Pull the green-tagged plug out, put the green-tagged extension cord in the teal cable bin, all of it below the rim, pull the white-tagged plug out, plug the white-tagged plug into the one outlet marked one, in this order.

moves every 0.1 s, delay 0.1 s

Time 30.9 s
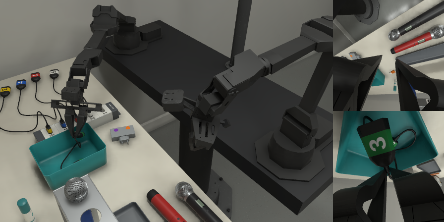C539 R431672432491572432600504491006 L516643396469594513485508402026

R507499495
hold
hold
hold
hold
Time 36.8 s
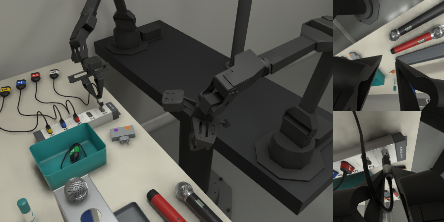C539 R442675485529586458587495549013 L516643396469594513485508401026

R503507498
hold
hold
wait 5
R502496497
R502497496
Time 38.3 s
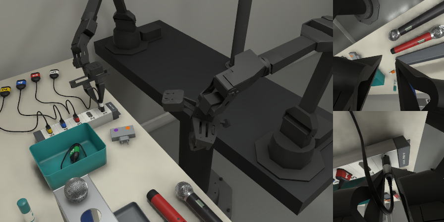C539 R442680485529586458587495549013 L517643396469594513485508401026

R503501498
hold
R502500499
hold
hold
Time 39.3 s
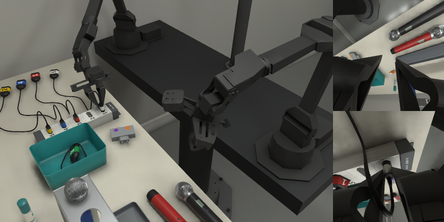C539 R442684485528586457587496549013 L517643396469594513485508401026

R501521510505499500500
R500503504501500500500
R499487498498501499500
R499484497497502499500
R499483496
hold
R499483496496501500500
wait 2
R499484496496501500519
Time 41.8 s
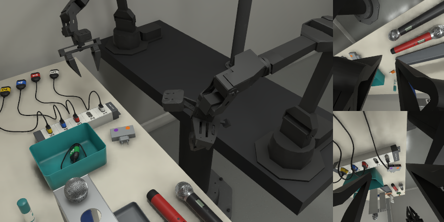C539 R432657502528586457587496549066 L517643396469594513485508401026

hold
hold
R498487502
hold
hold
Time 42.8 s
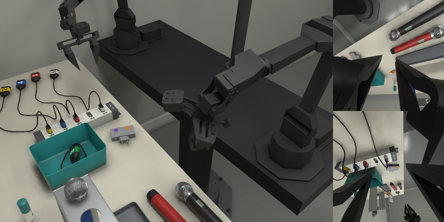C539 R431653506528586457587496549066 L517643396469594513485508401026

done
